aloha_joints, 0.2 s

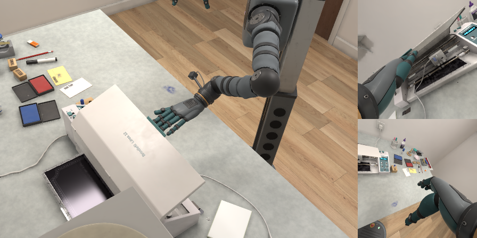R joints 139 10 -89 112 -78 88 -78, 318 60 443, 0 0 -100, 100 0 0, 96, tips 15 -12 123, 21 106 124, 4 106 125, -13 107 122, -28 104 102. L joints 49 94 -102 136 -15 -84 127, 320 421 167, 32 33 -89, -63 -63 -46, 27, tips 56 -104 75, 27 -141 100, 4 -151 105, -18 -144 99, -39 -121 88. Torso joints 778. Camera 211 1345 1162, 6 -70 -71, -99 -15 6
[0.849, 1.646, -1.783, 2.379, -0.265, -1.461, 2.218, 0.28, 0.056, -0.104, 0.075, 0.027, -0.141, 0.100, 0.004, -0.151, 0.105, -0.018, -0.144, 0.099, -0.039, -0.121, 0.088, 2.433, 0.170, -1.561, 1.952, -1.354, 1.534, -1.362, 1.00, 0.015, -0.012, 0.123, 0.021, 0.106, 0.124, 0.004, 0.106, 0.125, -0.013, 0.107, 0.122, -0.028, 0.104, 0.102, 0.778]

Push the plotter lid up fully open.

[0.935, 1.760, -1.653, 2.386, -0.109, -1.329, 2.071, 0.29, 0.056, -0.103, 0.075, 0.027, -0.144, 0.097, 0.004, -0.155, 0.099, -0.018, -0.145, 0.097, -0.040, -0.123, 0.085, 2.433, 0.170, -1.562, 1.951, -1.355, 1.533, -1.363, 1.00, 0.015, -0.012, 0.123, 0.021, 0.106, 0.124, 0.004, 0.106, 0.125, -0.013, 0.107, 0.122, -0.028, 0.104, 0.102, 0.778]
